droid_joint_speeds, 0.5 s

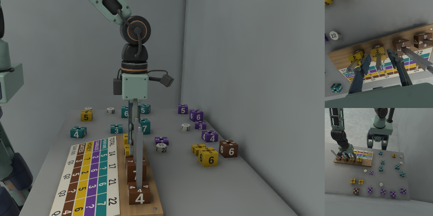R joints 67 49 42 104 -45 46 4, 429 -285 901, 0 0 -100, -9 -100 0, 58. Torso joints 416. Base. Camera 308 -993 1197, 25 93 -27, 97 -25 4

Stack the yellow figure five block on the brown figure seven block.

[0.17, -0.26, 0.26, -0.04, 0.24, 0.30, -0.16, 0.58, 0.001, 0.000, 0.000, 0.000]
